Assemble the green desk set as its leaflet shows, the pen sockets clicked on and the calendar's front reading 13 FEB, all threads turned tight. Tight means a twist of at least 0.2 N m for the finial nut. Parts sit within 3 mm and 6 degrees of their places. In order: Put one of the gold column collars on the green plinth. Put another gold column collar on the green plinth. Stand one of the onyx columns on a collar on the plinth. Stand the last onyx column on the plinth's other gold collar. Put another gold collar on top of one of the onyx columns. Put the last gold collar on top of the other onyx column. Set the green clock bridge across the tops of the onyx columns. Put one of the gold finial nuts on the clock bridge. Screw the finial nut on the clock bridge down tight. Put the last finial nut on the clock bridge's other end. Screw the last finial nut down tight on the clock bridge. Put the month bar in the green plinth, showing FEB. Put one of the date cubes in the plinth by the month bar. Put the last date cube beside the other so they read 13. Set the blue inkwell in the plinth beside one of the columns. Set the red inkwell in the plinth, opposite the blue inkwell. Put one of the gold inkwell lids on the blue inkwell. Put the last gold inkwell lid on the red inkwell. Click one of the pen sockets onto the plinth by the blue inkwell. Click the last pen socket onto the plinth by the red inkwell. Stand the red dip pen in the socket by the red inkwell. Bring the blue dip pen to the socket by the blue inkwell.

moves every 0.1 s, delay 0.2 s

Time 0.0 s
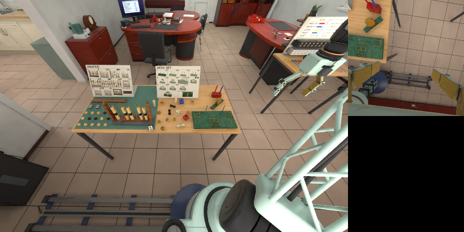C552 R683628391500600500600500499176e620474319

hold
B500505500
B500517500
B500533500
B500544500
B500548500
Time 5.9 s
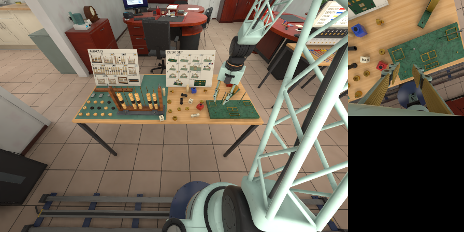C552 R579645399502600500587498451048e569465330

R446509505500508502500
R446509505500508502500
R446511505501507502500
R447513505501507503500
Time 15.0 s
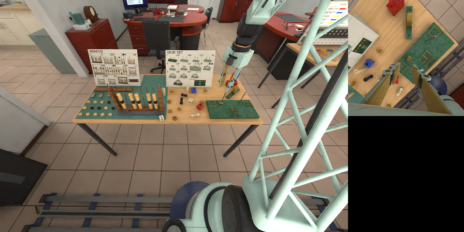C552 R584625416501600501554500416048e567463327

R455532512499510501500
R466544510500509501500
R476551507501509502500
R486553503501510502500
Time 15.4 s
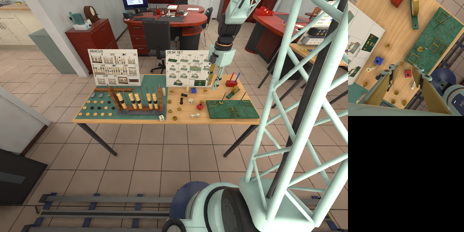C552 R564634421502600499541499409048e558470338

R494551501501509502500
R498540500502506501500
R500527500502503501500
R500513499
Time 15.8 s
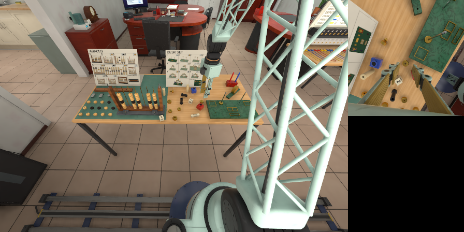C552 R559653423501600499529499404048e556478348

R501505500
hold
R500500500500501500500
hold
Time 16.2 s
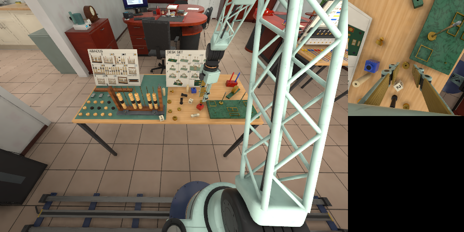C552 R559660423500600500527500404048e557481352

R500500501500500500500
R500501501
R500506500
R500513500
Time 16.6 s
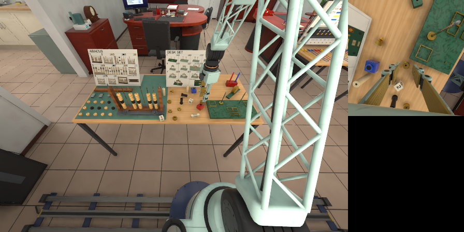C552 R559660423500600500526500404048e557481352

R500517500
R500516500
R500512500
R500507500
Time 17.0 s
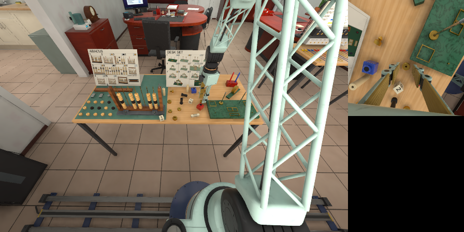C552 R559666423500600500526500404048e557485356

R500504500
hold
hold
R500500499500500500473
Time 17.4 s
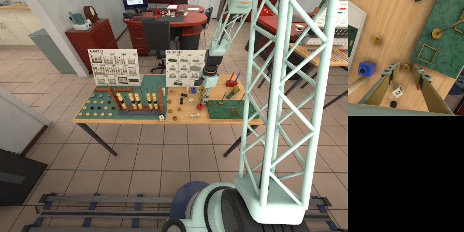C552 R559669423500600500526500404048e557486357

hold
R500500500
hold
hold
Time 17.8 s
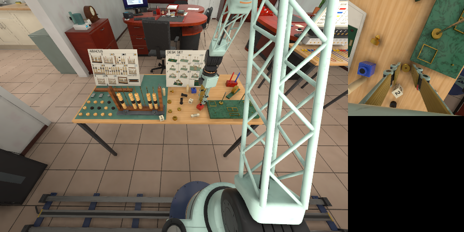C552 R559669423500600500526500404029e557486357

hold
R500500500500500500491
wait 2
R500489500
R500477500
R501465499
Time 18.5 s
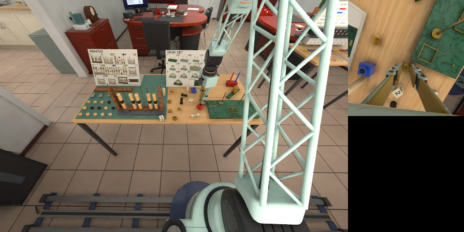C552 R559669423500600500526500404029e557486357

R502459500
R508452499
R516450498
R527454497
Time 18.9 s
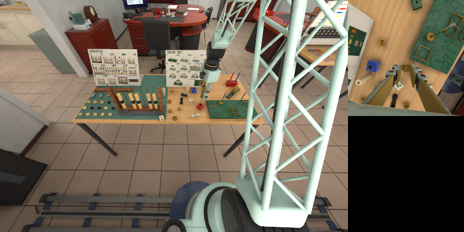C552 R560653422500600501526501404029e557475345

R535461495
R544471494
R550480494
R554487494
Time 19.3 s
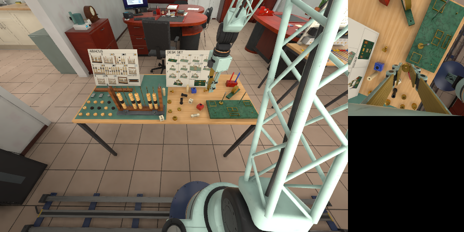C552 R572634421499600501526501404029e565468334

R555490493
R555492493
R554492493
R555493493
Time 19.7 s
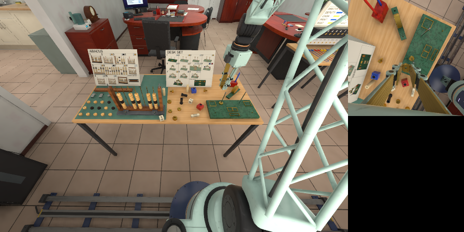C552 R591629418498600500526501404029e573467331

R555494492
R553498493
R549503494
R535509496
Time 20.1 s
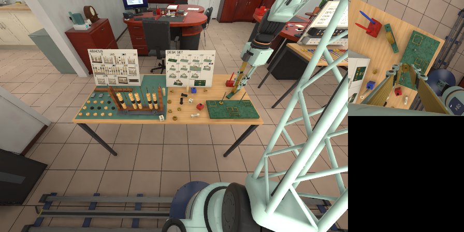C552 R617625415498600500526501404029e587467328

R520511497
R508509499
hold
hold
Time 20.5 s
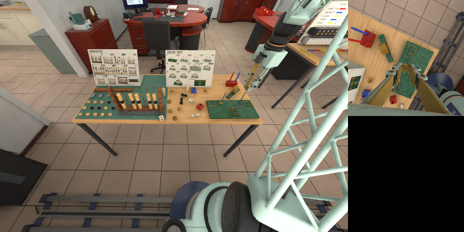C552 R630628413498600500526500403029e593470329

hold
R500505500
R499509499
R499511499
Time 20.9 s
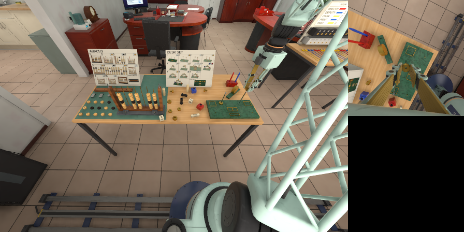C552 R631629413500600500526500404029e593470330

R500508500
R500508501
R500510500
R500518500
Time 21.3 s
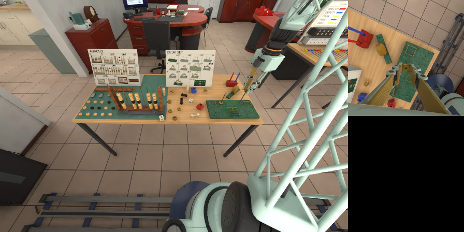C552 R630633413500600500526500404029e593471331

R500526500
R500531500
R500531499
R500531500
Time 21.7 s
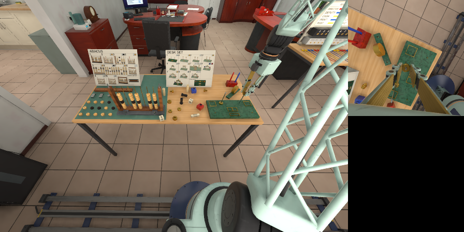C552 R630643413500600499526499404029e596476337

R500532500
R500529500
R500526500
R500518499
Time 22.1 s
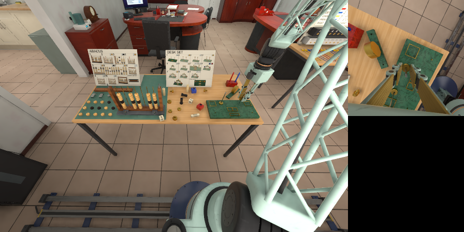C552 R630656413500600499526499404029e599483344

R500511500
R500504500
hold
hold
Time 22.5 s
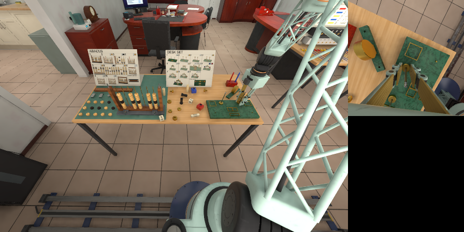C552 R631663413500600500526500404029e601485347

hold
hold
R500501500500500500515
hold
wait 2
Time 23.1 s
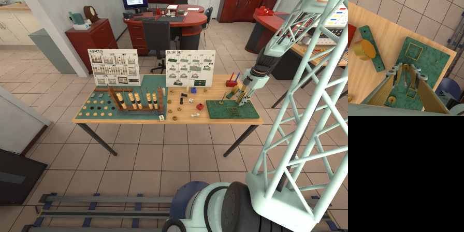C552 R630663413500600500526500404029e601485347

hold
hold
R500498500
R500488500
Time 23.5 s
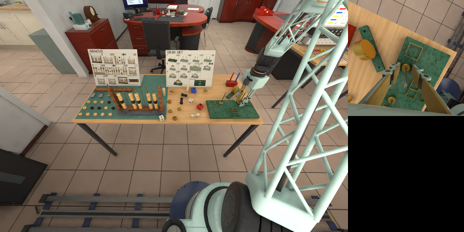C552 R630664413500600500526500404044e601486347

R500475500500499500500
R500460500500497500500
R499452500500494500500
R496447501500492500500
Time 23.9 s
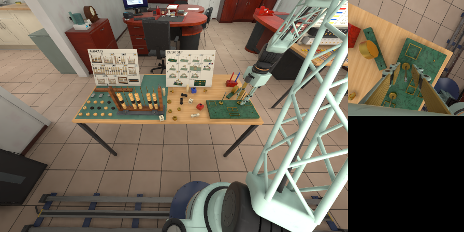C552 R630654413500600500528500404044e598480341

R491447502499491500500
R480452505499490500500
R468461507499490501500
R457476509499491501500
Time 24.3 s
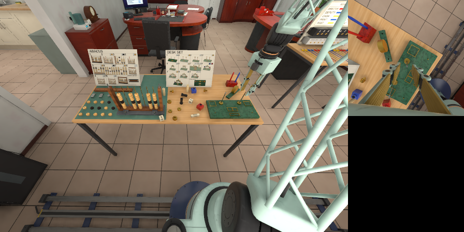C552 R628634413501600501539501408044e593472333

R450489511499491501496
R446500511499491501500
R445507511499491501500
R445510511499490501500
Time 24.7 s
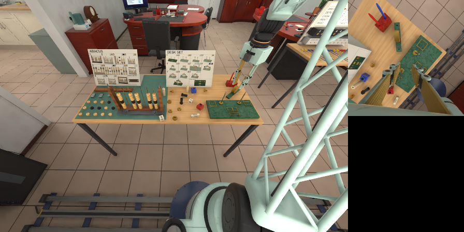C552 R606625418501600501552500415040e579466329

R445510512500490501500
R446509511500491502500
R446509511500491502500
R446510512500491502500
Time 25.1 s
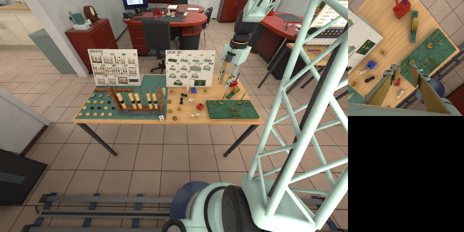C552 R583629423502600500564499423040e568468334

R446509512501491502500
R447509512501490502500
R446510511501490502500
R446510511500491502500
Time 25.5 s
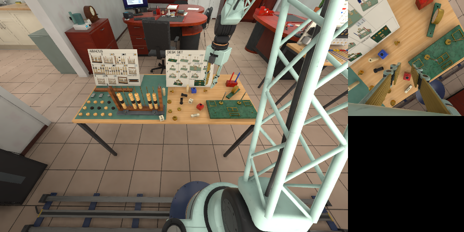C552 R560632428501600500574499433040e556470339

R446509511500491502500
R446509512501491502500
R446510512501491502500
R446509512501491502500
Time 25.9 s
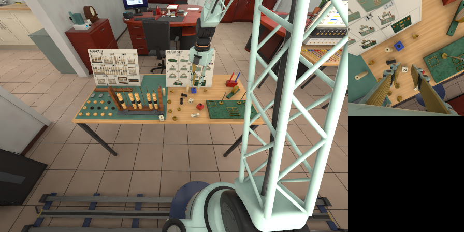C552 R537636433501600499582499443040e544475344

R446510511500490501500
R446510511501490501500
R446510512501491502500
R446509512501491502500
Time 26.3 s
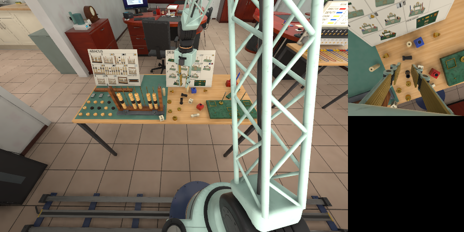C552 R517640437502600499589498454040e535479348

R447509512501491502500
R449509510501491502500
R453508510501492502500
R464507508501494502500
